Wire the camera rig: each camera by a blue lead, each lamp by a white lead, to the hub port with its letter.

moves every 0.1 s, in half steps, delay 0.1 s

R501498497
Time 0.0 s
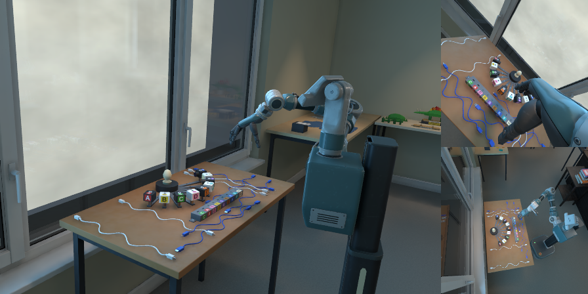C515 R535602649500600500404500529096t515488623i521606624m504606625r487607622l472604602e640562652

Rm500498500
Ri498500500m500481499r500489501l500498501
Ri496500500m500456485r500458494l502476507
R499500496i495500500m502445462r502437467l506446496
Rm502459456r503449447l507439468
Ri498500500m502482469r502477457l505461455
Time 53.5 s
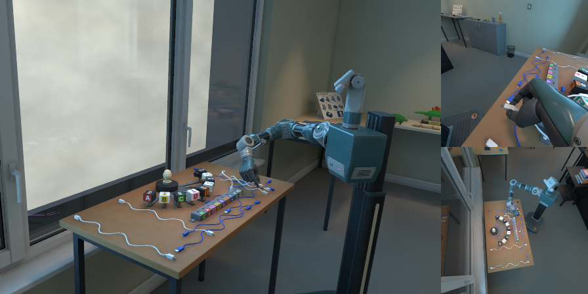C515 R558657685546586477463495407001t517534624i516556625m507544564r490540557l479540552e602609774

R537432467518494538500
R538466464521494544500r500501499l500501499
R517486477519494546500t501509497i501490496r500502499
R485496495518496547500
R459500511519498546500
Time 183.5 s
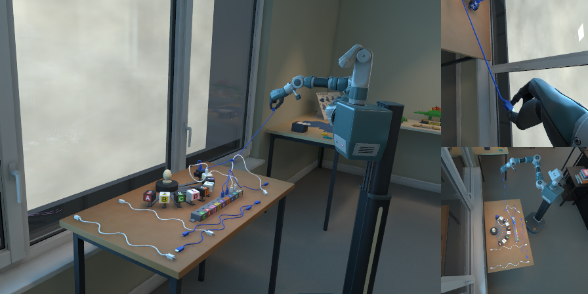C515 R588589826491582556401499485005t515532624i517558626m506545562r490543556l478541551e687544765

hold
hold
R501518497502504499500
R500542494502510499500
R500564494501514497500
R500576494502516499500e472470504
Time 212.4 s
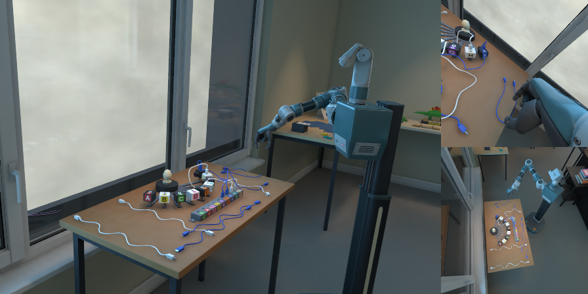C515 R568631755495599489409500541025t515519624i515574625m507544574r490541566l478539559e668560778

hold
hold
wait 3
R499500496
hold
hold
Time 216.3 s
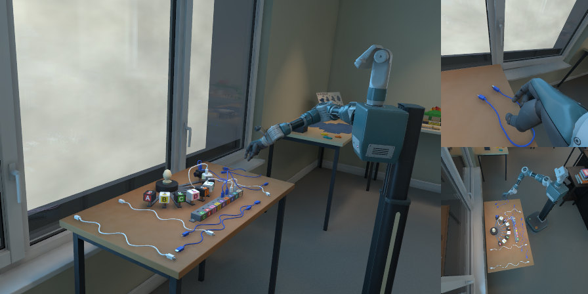C515 R547653768452586484470500595016t515525624i515568625m506544574r490540567l479539559e654581775

R430542507492512537500
R458550501495506527500
R475546496496502517500
R490528497499500509500
hold
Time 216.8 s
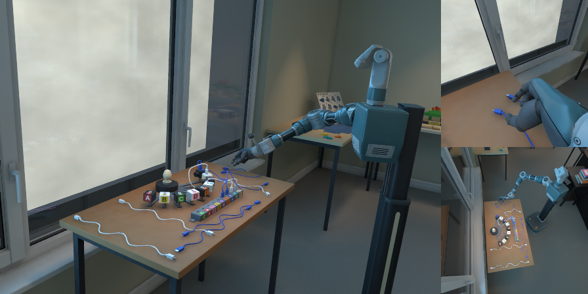C515 R532663769432571483477500597016t515525624i515568625m506544574r490540566l479539559e643592770

hold
hold
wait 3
R504496499
hold
hold
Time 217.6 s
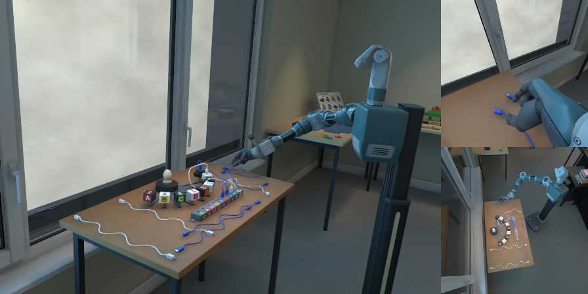C515 R532663770431571484477500597016t515525624i515568625m506544574r490540566l479539559e643593769

hold
R479510491502504499500
R458522486503506501500
R452530481505508502500
R460530485507508502500
R476528488506508500500
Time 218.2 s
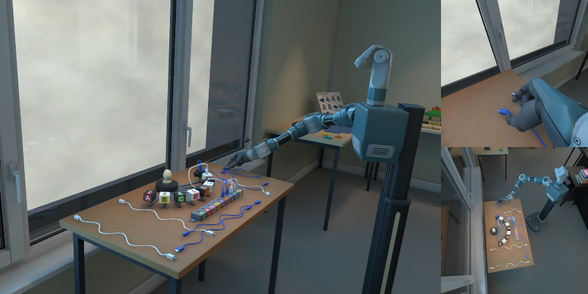C515 R525667768430571488480498598016t515525624i515568625m506544574r490540566l479539559e636597765

R489524493504506500500
R497520497e494528483
R500518500e501528487
R504516499e503522490
R501510497e502516493
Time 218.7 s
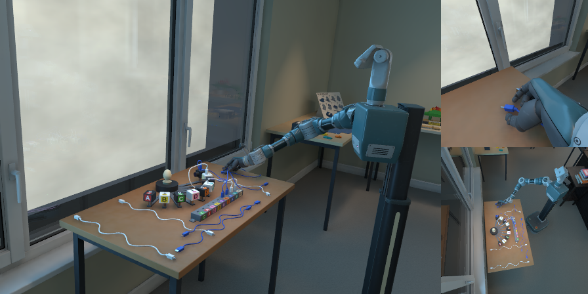C515 R521674767430571493484495599016t515525624i515568625m506544574r490540566l479539559e631605759

hold
R501506497t498499500
Rt497498500
Rt496498501
Rt496500501i500497500
Rt497503500i500495500
R500504500t497504500i500495500
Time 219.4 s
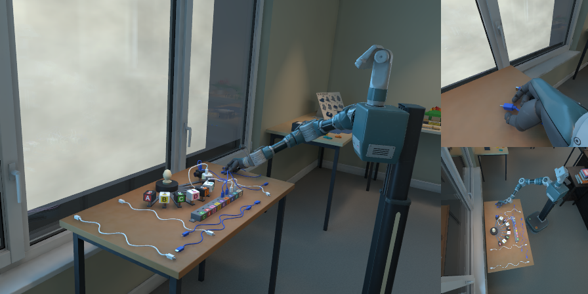C515 R521675767429570492484495599015t518526624i515568625m506544574r490540566l479539559e632606759

Rt497505500i500495500
R499506503i500495500
Rt497505500i501495500
Rt496505500i500494500
R502506499t496506500i500494500
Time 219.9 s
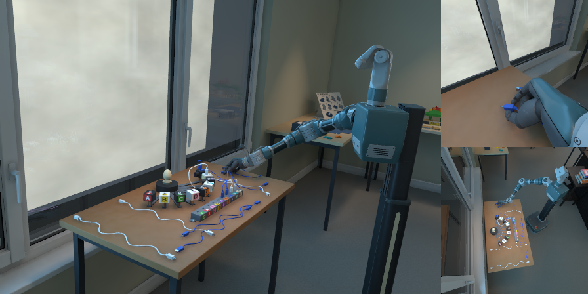C515 R521675767429570492484495599006t519531625i516560626m506544574r490540566l479539559e631606758

R502506499t496506500i501494500
Rt497506498i501495498
Rt497515494i502486494m500500498r500500498l500500498
Rt498523490i504478489m500500497r500500497
Rt499525490i505476489m500500497r500500497l501500497
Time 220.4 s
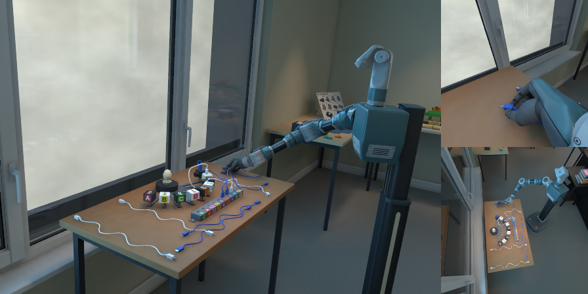C515 R521675767429570492484495599001t519534625i516556626m506544574r490540566l479539559e631607758

Rt499525490m500500497r500500497
Rm500500497r500500497l501501498
R503502497m500500497r500500497l500500498
R503482497
R503456497499500498500m500500497r500501497l500500498
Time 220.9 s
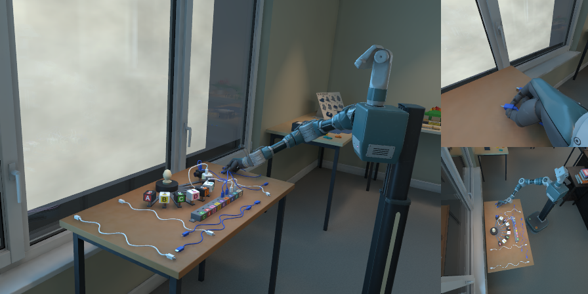C515 R521675767429570493484494599000t519535624i516556625m507544569r490540561l479540555e631607758

R503422497500496496500t500521492i504480491m500500497l500501498
R505400496502490489500t499514496i503487495m500500497r500501497l500501498e514442533
R508384493504484482500t499512496i502488496m500500497l500501498e518426536
R513378484505478474500r500501498e519424533
R528386472508472469500t500516494i502485494m500501498l500501499e524430530
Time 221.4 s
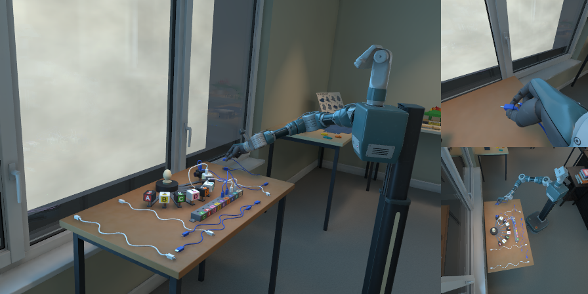C515 R522653766438577489476494597001t517534625i516556626m507544564r490541557l478541552e635595765

R540398459511468466500t501518494i503482493r500501499
R550418445513468465500t502520493i504480492r499501499
R556436432515468465500t502522491i504478490
R558456421517468466500t502524490i504476488
R556472415520466467500r500501500
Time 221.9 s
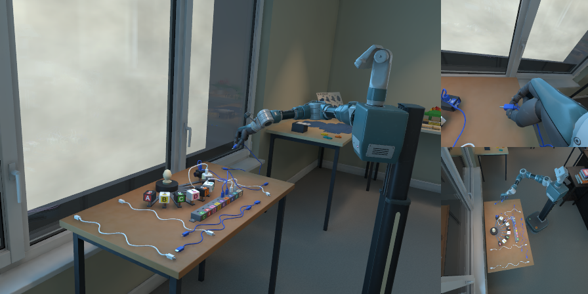C515 R535631754467593486448495585001t518535624i518556626m507545563r489542556l478542551e641580771

R546486412522468468500i503476489
R531494412524468472500e460488485
R510498413526468473500
R491498418527468475500
R466500425530468476500t503520493i504479491
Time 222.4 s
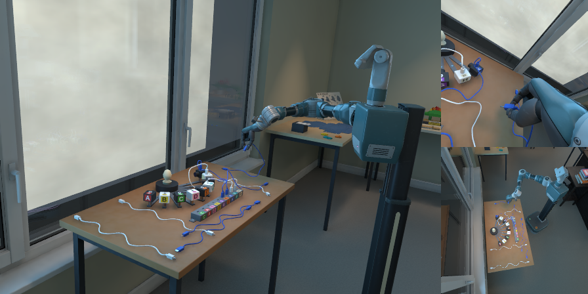C515 R544628732495600502424495565000t518535624i516556626m507545563r490543556l478542551e633577768

R445500433530468478500t502513496i503486495m500500499
R427504437531468480500t501510497i502489496e408492430
R416508440532468484500t500512496i502487495e408488419
R407514441536468487500t500515495i502485494
R405520440536468489500t501517494i503483493m500500501
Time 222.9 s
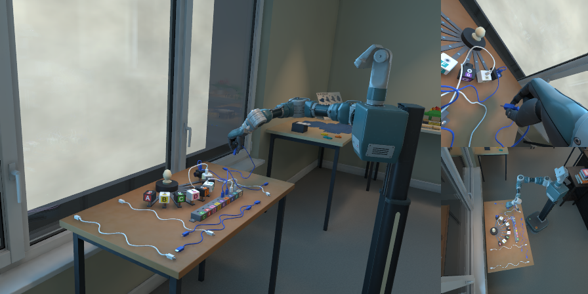C515 R527630717508595531408495539001t519534624i516556626m507545562r490543556l478542551e610575751

R408528436536468493500t501520493i504481492
R417536433537468495500t501522491i504479490
R431544430535466497500t501524490i501475488
R444548429536466499500t504524490i498475487e464528403
R464554445532470501500i503476489e474530420
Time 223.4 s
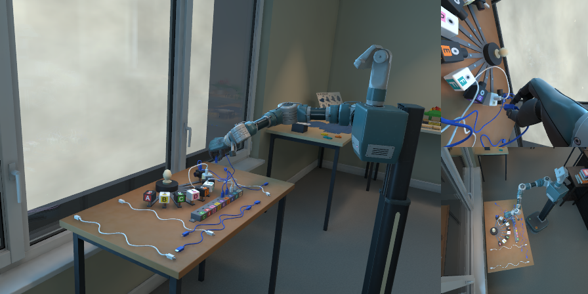C515 R505638701501579561401494508001t517535624i517556626m507545563r490543556l478542551e592578724

R480554463527476503500i504477489
R494548483516486503500
R502536495507492502500t499517494i503484493m500500499
R504518499t498510497i502490496
hold
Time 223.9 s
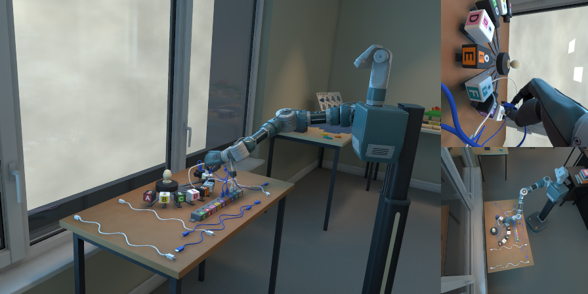C515 R500649695490568573401493492000t522535624i516556625m507545563r490543556l478542551e589585711

Rt498510497i502489496
hold
R502498499
R501502502498500494500
R501504504496500489500
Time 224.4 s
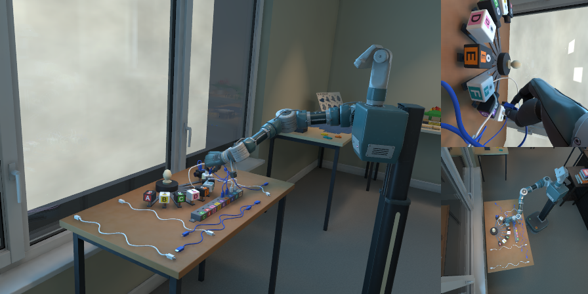C515 R500650695490568573401493492001t521534624i516556625m507545562r490543556l478542551e589586712

R500506504494498485500
R500506504494498485500
R500506506
R501504502499500496500
R500504504
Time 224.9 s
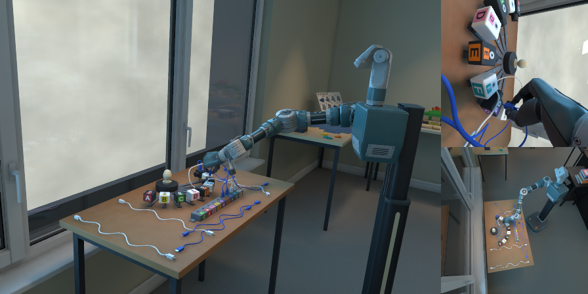C515 R500652697496571570400504491001t521534624i516556625m507545562r490543556l478542551e589586711

R500502504t497511497
R500504504
R499502503
R501502497
R502502495
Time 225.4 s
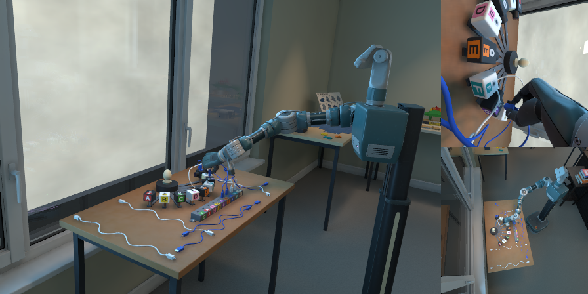C515 R499653698497571570400504491002t519534625i516556625m507545562r490543556l478542551e589587711

R504502494
R507502495
R507502497t501514495i502486495
R506502500t502516494i503484494
R504504500t501519494i503482493
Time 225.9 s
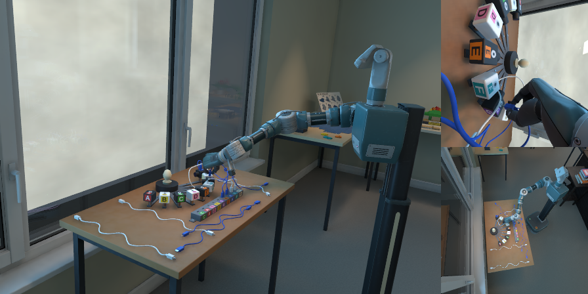C515 R500653697497571570400504491001t518535624i516557625m507545562r490543556l478542551e589587711

R504504499t501520492i504479491
R503504497t501522491i504477490
Rt502523490i505476489
hold
Rt501523491
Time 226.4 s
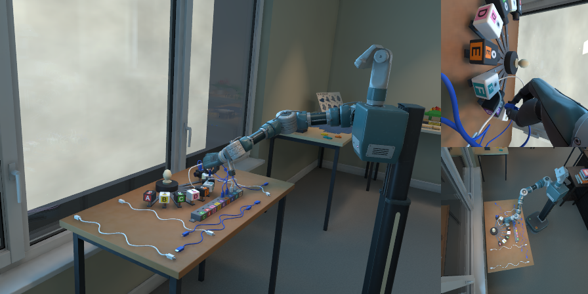C515 R500653697496571570400504491000t519535624i516556625m507545562r490543556l478542551e589587711

hold
R502498499
R502494499
R502492499
R501492497t501516494i503483493
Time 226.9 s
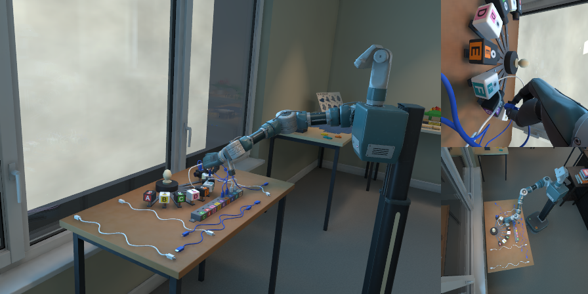C515 R500653697497571570400504491000t519535624i516556625m507545562r490543556l478542551e589587711

Rt500510497i502489496
R503496497
hold
hold
R502496499493502498500
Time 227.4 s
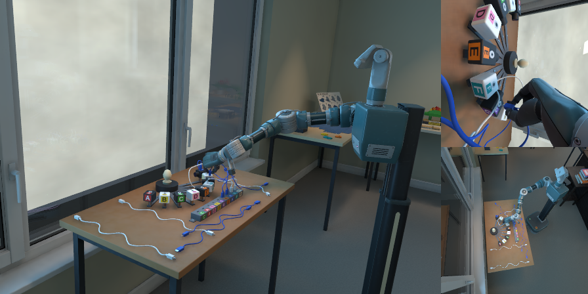C515 R500652697497571570400504491002t519534625i516556625m507545562r490543556l478542551e589587711

R502494499485504495500
R502494499481504494500
R502494499481502494500
R504494499481502494500e500492511
R503494497483502494500
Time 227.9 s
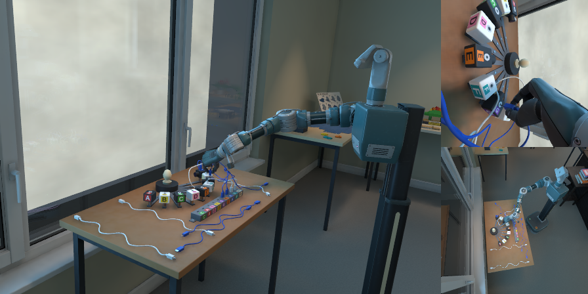C515 R500652697502580559401507493002t519534625i516556625m507545562r490543556l478542551e590586714

R501494497488502496500
hold
hold
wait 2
R504500499
hold
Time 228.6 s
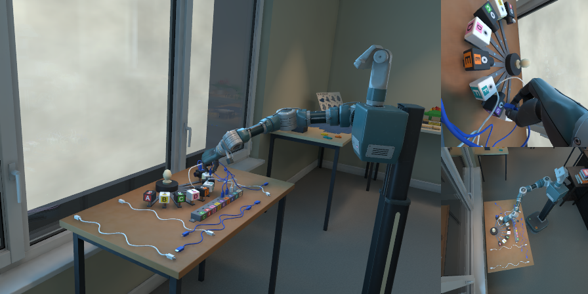C515 R500651696505584553401509494002t519534625i516556625m507545562r490543556l478542551e590584715

R503502501
R499502503
R500504504
R499502503
R500502504
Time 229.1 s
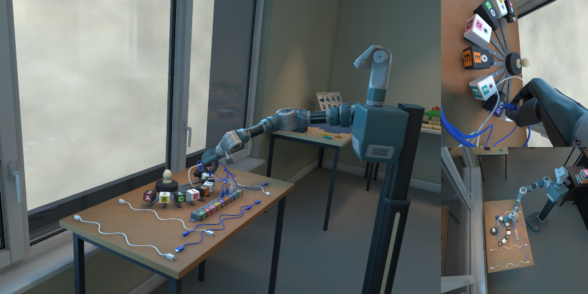C515 R499652697505584553401509494002t519534625i516556625m507545562r490543556l478542551e590585715

R499502503
R499502498
R502500495
R504500494
R507500497
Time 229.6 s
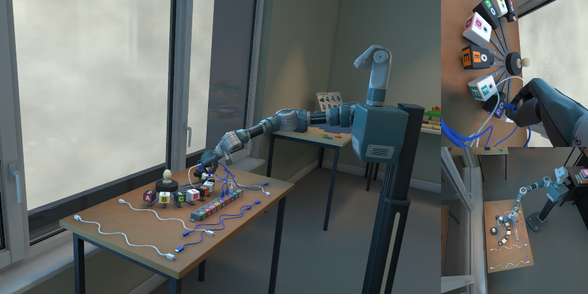C515 R499653698505584553401509494002t519534625i516556625m507545562r490543556l478542551e590586715

R507502497
R506502500
hold
R503504497t499514496i502486495m500500501
R502502495t499516495i503484494
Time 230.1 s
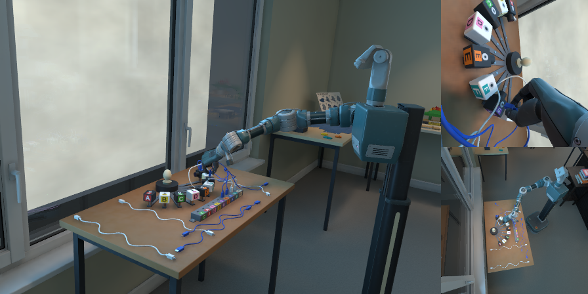C515 R500653698504584553401509494002t520534625i516556625m507545562r490543556l478542551e590586716

Rt499519493i503482492
R503500497t500520492i504479491
Rt499513496i503486495
Ri502487495
R506504498t499518493i503481492
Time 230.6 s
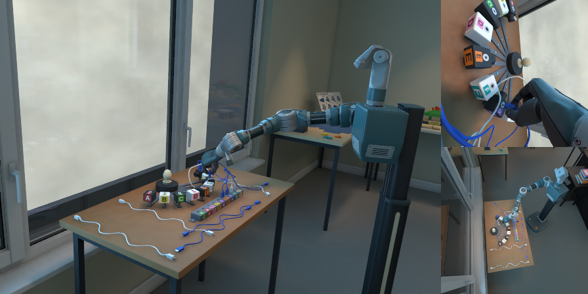C515 R499653698504584553401509494001t520535625i516556626m507545563r490543556l478542551e590586715

R506508498t499522491i504478490
R506510500t500525490i505475489
R508514499t500527488i505472486
R508516499t501529487i507470484
R508520499
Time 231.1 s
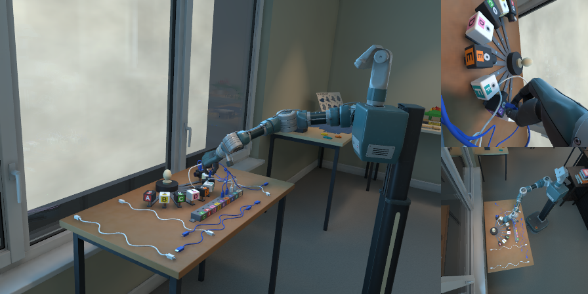C515 R500654698504584553401508494000t520536624i516557626m507545563r490543556l478542551e590587715

R509520501i506470484
R510520503
R511522502
R515524501t500529486
R515526499
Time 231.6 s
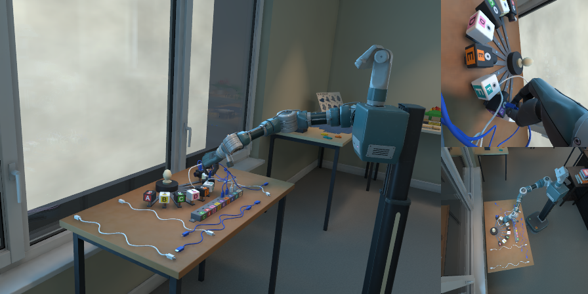C515 R500655698503584553401508494000t519536624i516557626m507545563r490543556l478542551e590587716

R513524495501500497500
R509522495
R507512495t501525489i507466483
R506510498
R504508500
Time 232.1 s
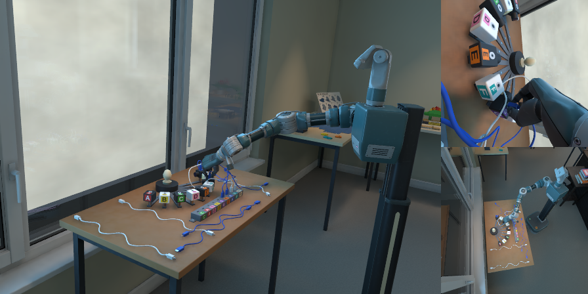C515 R500658698503584554401508494000t518539623i515560626m507545563r490543556l478542551e591588715

R505508502
R508508504
R510508503
R509508501
hold
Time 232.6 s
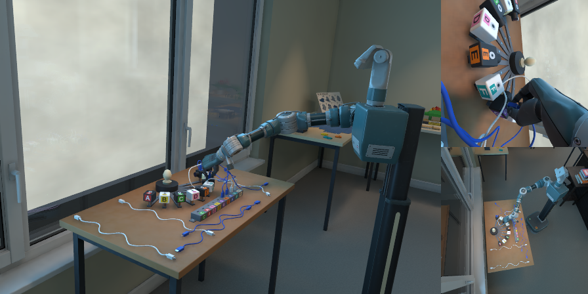C515 R500658698503584554401508493000t518539623i515560626m507545563r490543556l478542551e591589715

R508508499
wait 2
R506504498t500513495i503482494
R504502499t499500500i500499500
R504502499t500499500i500501500
R502500499t500498500i500501500
R502498499t500498500i500501499
R502494499498500501500t500498500i500502499
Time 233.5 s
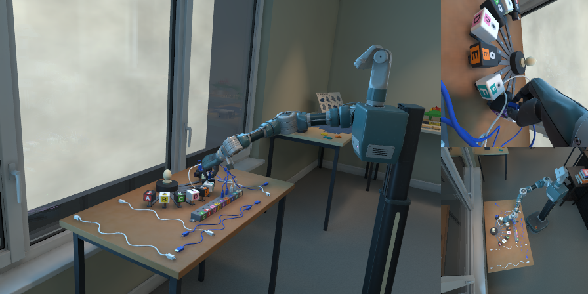C515 R500658698504584554401509494002t517537623i515563627m507545563r490543556l478542551e591589715

R502488499490500502500t499493500i499505499m500498503r500498503l500499503
R501484502482500503500t499493500i500504499m500499504r500497504
R501482502476500505500t499494501i500502500m500499508r500498507l501498506
R501482504476502505500t499497501e509492531
R501482502476502505500i500499500r500499503l500500503e511492530
